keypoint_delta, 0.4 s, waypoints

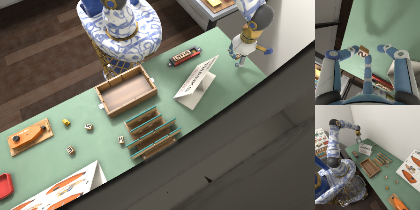R 327 668 522, 10 98 19, -86 18 -48, 33, tips 0 -31 146, 30 17 147, -6 5 146. Camera 736, -3 91 40, 100 3 0

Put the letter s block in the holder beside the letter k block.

R440488519475497517531497501t500508497i500500500m504490496
